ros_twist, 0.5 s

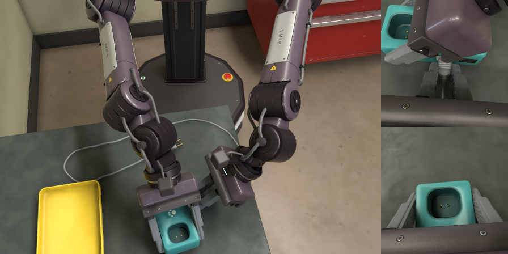R 838 -9 22, 66 21 -72, 30 -95 0, 70. L 757 24 20, 21 -67 -71, -95 -30 0, 18. Camera 1090 9 786, -56 1 -83, 1 100 0

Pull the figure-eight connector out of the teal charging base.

right_twist: {linear: {x: 0.001, y: -0.006, z: 0.000}, angular: {x: 0.00, y: 0.00, z: 0.00}}
right_gripper: {position: 0.060}
left_twist: {linear: {x: -0.001, y: 0.015, z: 0.000}, angular: {x: 0.01, y: 0.00, z: 0.00}}
left_gripper: {position: 0.000}
